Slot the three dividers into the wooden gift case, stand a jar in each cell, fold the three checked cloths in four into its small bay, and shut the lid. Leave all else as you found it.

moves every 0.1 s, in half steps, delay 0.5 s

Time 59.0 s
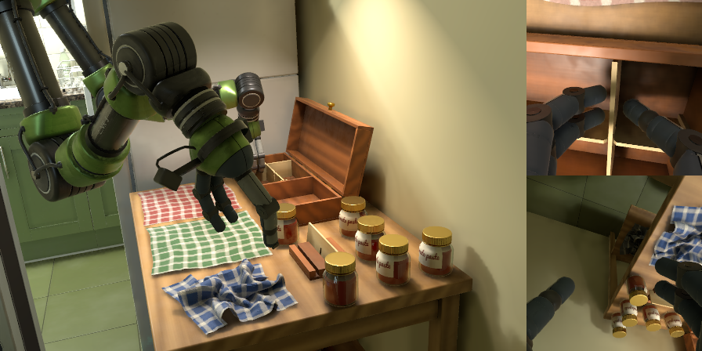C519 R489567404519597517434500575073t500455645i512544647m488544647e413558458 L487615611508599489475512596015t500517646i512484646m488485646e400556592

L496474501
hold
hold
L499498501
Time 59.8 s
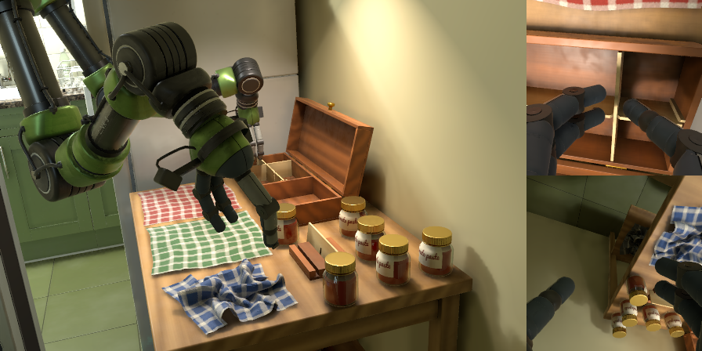C519 R489567404519597517434500575073t500455645i512544647m488544647e413558458 L487605611508599489475512596015t500517646i512484647m488485646e401556592

L503490480499508499500t500504500i500497500m500496500
L508484457500516497500
L515476439501522496500t500503500i500497500m500496500
L519470418503530494500t500502500
L523464405503534494500
L524462395501538493500
L527464392500538494500
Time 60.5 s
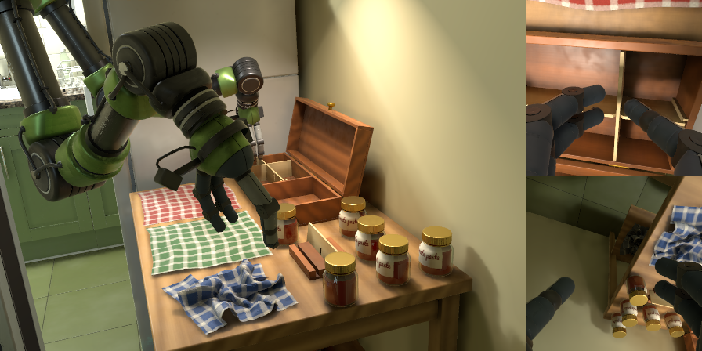C519 R489567404519597517434500575073t500455645i512544647m488544647e413558458 L487605610508599489477513596018t500518646i512483647m488483646e401556592

L527470392500540494500
L528474394500542497500
L527480392499542499500
L528482394499542499500
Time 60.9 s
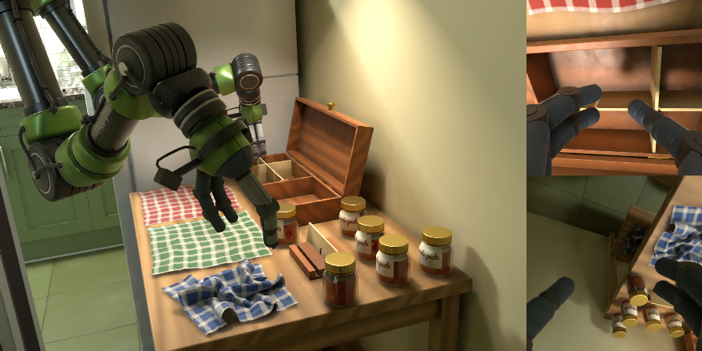C519 R489567404519597517434500575073t500455645i512544647m488544647e413558458 L491600596509599489495512599025t500522646i512480647m488480647e401556586

L528484394499542499500
L527484395499542499500
L528484394499542499500
L528484394497542497500
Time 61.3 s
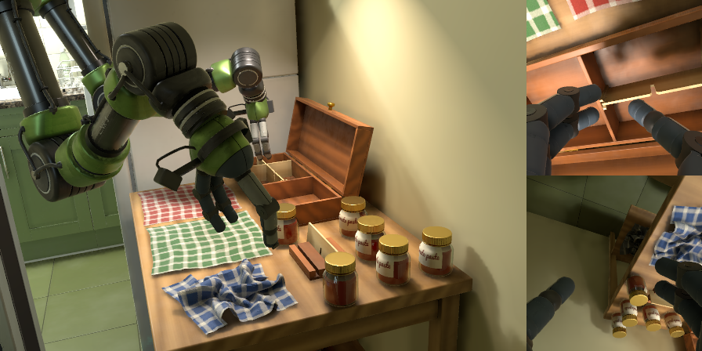C519 R489567404519597517434500575073t500455645i512544647m488544647e413558458 L495595580509599488515511598025t500522646i512480647m488479647e403555582

L528484394497542497500
L528484394497542497500
L528484394499542499500
L528484394499542499500
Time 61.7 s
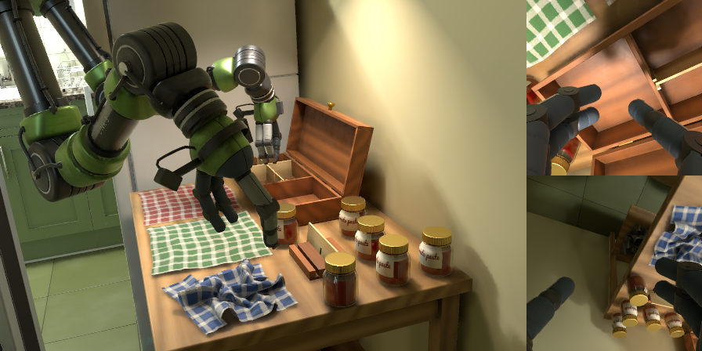C519 R489567404519597517434500575073t500455645i512544647m488544647e413558458 L500593562506599486538511592025t500522646i512480647m488479647e407552576

L528482394499542499500
L528482394499542499500
L528482394499542499500
L528484394497542497500
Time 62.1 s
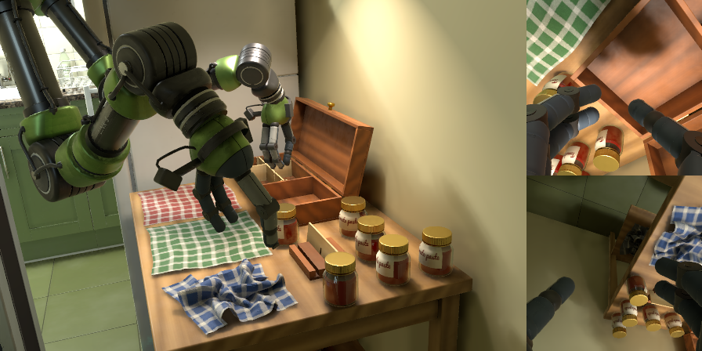C519 R489567404519597517434500575073t500455645i512544647m488544647e413558458 L505590544503599484559512580025t500522646i512480647m488479647e413547569

L528484394497542497500
L526484396497542497500
L524484404499538499500
L522484415500534497500
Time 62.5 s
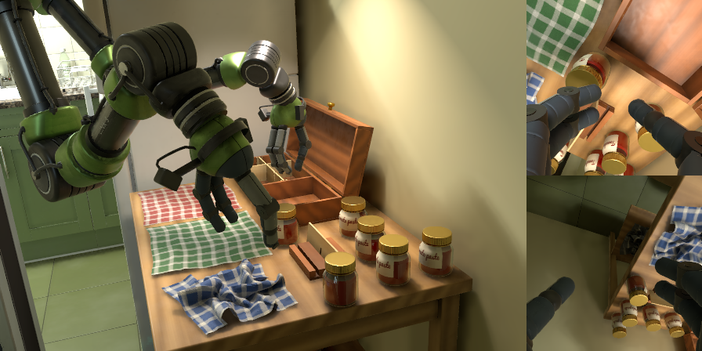C519 R489567404519597517434500575073t500455645i512544647m488544647e413558458 L510588527499599483576512564025t500522646i512480647m488479647e419540562

L516488435500526497500
L509490456499518499500
L503494477499510499500
hold
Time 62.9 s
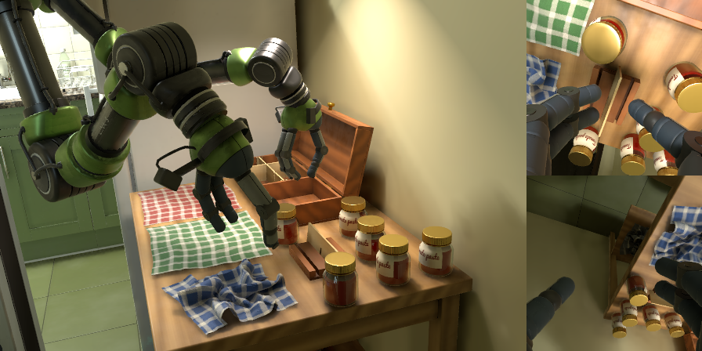C519 R489567404519597517434500575073t500455645i512544647m488544647e413558459 L515586509495598483589512544025t500522646i512480647m488479647e426530553

hold
hold
hold
hold
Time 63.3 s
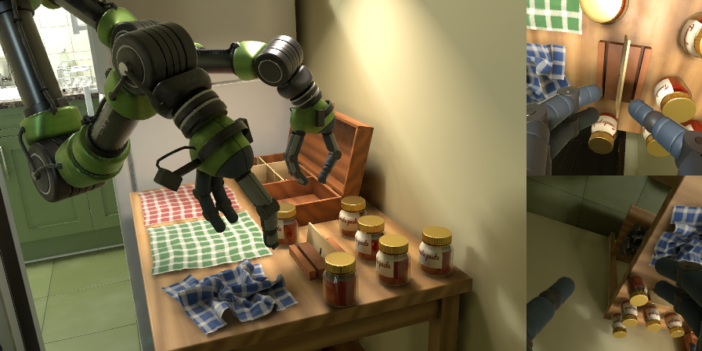C519 R489567404519597517434500575073t500455645i512544647m488544647e413558459 L518584497493599484595511528025t500522646i512480647m488479647e431517546

hold
L496496504
hold
hold
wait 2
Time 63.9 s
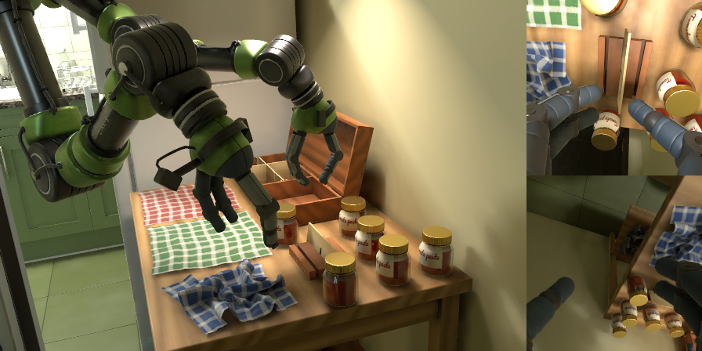C519 R489567404519597517434500575073t500455645i512544647m488544647e413558459 L518584495493598484596511526025t500522646i512480647m488479647e432516545

R496502501 L496500501
R496512501e501512499 L496510501e503508500
R497528503e501530499 L496526501e503524500
R499544501e503546497 L496544501e504540499
R499558501e500554500 L497560503e504546499
R499564501e499556501 L497566503e506546497
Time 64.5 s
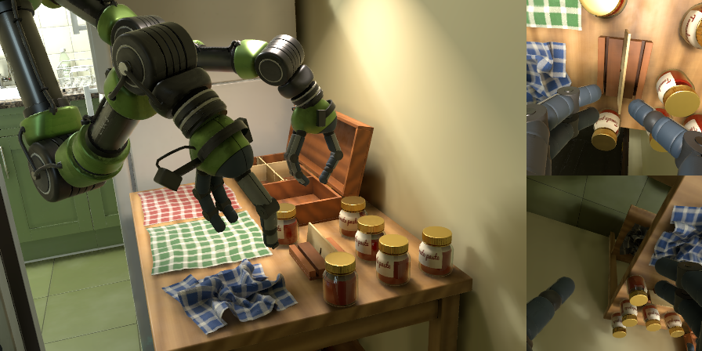C519 R489567404519597517434500575073t500455645i512544647m488544647e413558459 L518584495493598484596511526025t500522646i512480647m488479647e432516545

R499562501e499556501 L497562503e504546499
R496556501e500554500 L496554501e504548499
R496550501e501554499 L496550501e503548500
R496552501e501554499 L496552501e504548499
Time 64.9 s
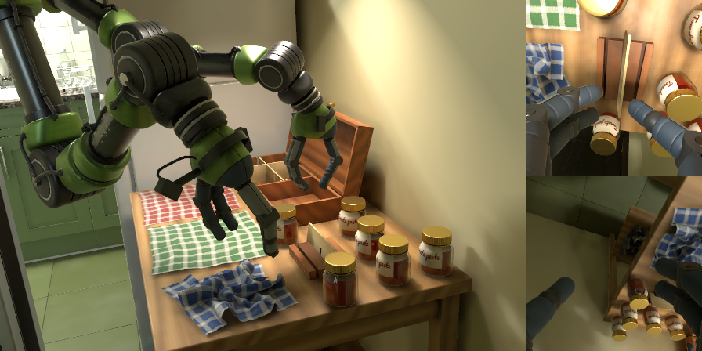C519 R488571404519597517434500575073t500455645i512544647m488544647e413562459 L518588495493598484596511526025t500522646i512480647m488479647e432520545

R499552501e501554499 L496554501e504550499
R499552501e503554497 L497552503e503550500
R499552501e503554497 L497552503e503550500
R499548501e503554497 L496548501e503552500
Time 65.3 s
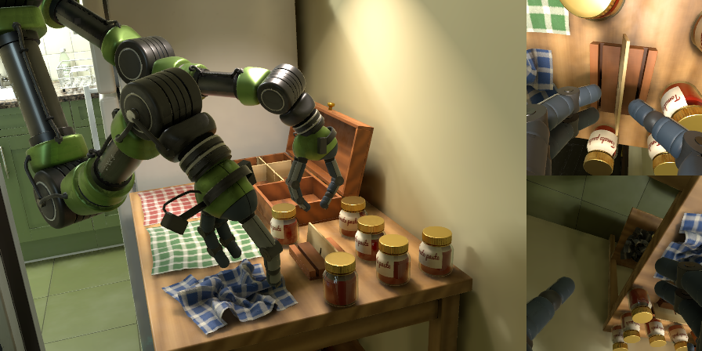C519 R489581404519597517434500575073t500455645i512544647m488544647e413572459 L518598495493598484596511526025t500522646i512480647m488479647e432528545

R496540501e506552494 L496538501e500554500
R496524501e506536494 L496524501e500538500
hold
R499500501
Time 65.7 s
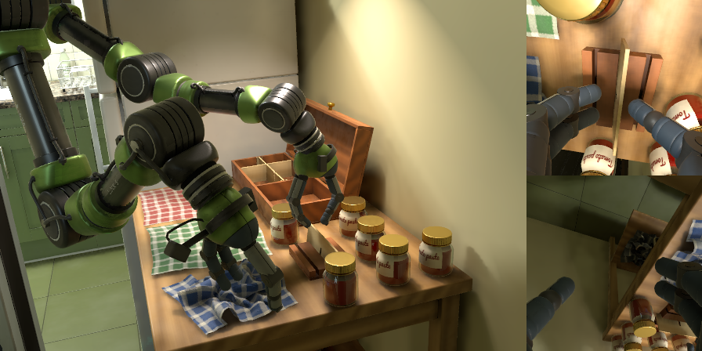C519 R489590404519597517434500575073t500455645i512544647m488544647e413581459 L518607495493598484596511526025t500522646i512480647m488479647e432537545

hold
hold
Lt500494500i500506500m500505500
hold
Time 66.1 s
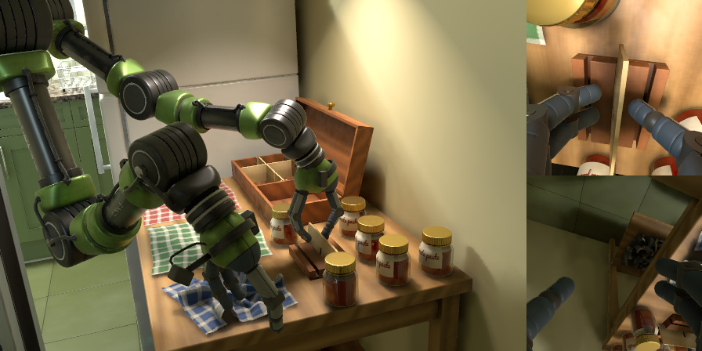C519 R488598404519597517434500575073t500455645i512544647m488544647e413589459 L518615495493598484596511526025t500522646i512480647m488479647e432547545

Lt500494500i500506500m500505500
Lt500494500i500506500m500505500
Lt500494500i500506500m500505500
Lt500494500i500506500m500505500
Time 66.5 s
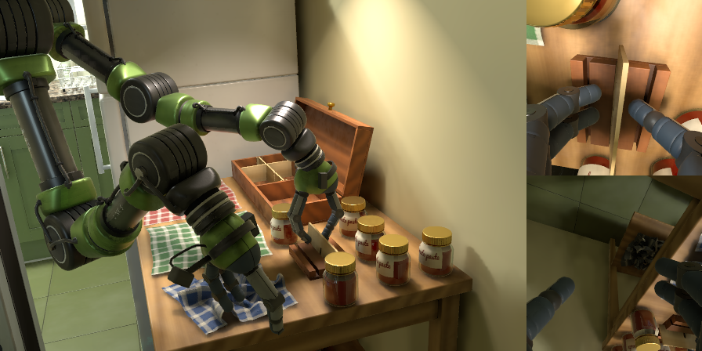C519 R489598404519597517434500575073t500455645i512544647m488544647e413590458 L518615495493598484596511526025t500522646i512480647m488479647e432547545

Lt500494500i500506500m500505500
Lt500494500i500506500m500505500
Lt500499499i500501499m500505500
Lt500497498i500505498m500502499
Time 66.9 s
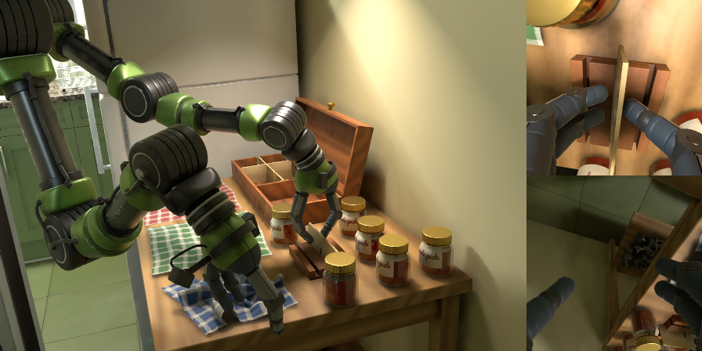C519 R489598404519597517434500575073t500455645i512544647m488544647e413590458 L518615495493598484596511526012t500515646i512486647m488485647e432547545

Lt500485492i500513493m500510495
Lt500474486i500521490m500517491
Lt500470481i500525487m500522488
Li500525487
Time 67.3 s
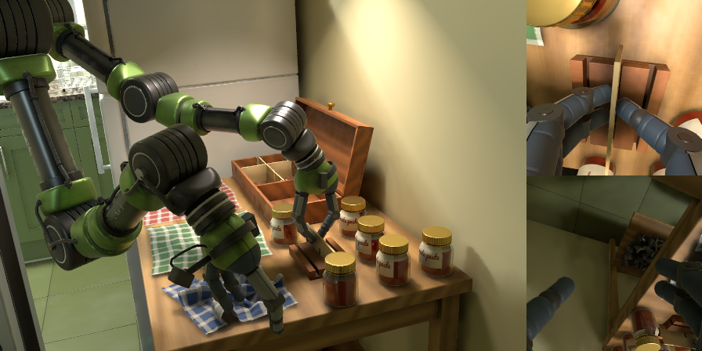C519 R489598404519597517434500575073t500455645i512544647m488544647e413590458 L518615495493598484596511526001t500509646i512491648m488490647e432547545

Lt500472482
Li500525486
Lt500473483
hold
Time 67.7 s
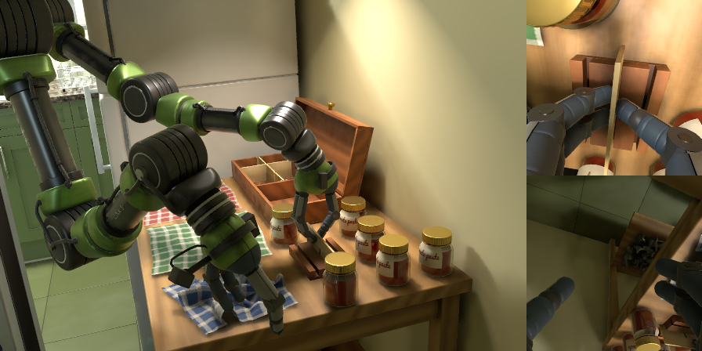C519 R489598404519597517434500575073t500455645i512544647m488544647e413590458 L518615495493598484596511526000t500507645i512492647m488492646e432547545

hold
R497492500 L497490503
R497480500e501482499 L497478503e503478500
R497462500e501464499 L496460501e503460500
R497442503e503448497 L496442501e501446499
R497436503e504442496 L496434501e501442499
R497434503e504444496 L496436501e503442500
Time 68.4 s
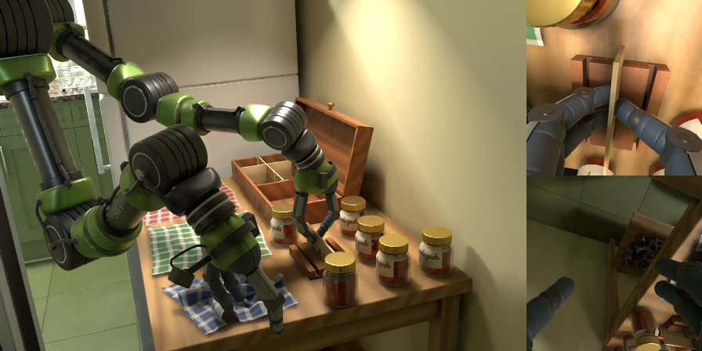C519 R489598404519597517434500575073t500455645i512544647m488544647e413590458 L518615495493598484596511526000t500507645i512492647m488492646e432547545

R499442501e503444497 L497442503e503442500
R499444501e501446499 L497444503e503440500
R499444501e501444499 L497444503e503440500
R497444500e501444499 L496444501e503440500
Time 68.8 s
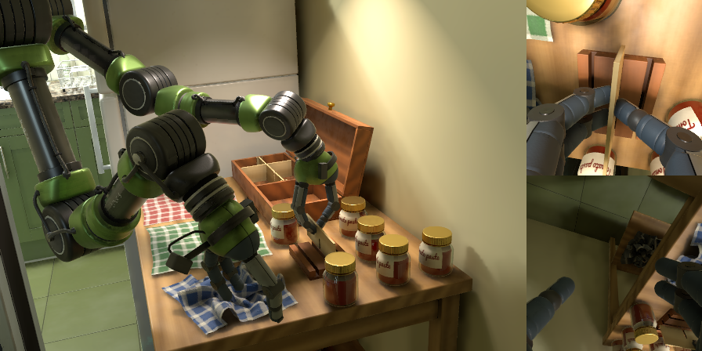C519 R489592404519597517434500575073t500455645i512544647m488544647e414585458 L518609495493598484596511526000t500507645i512492647m488492646e432543545

R497450500e500446500 L496450501e504438499
R497462500e496452504 L496462501e506440497
Lm500523487
hold
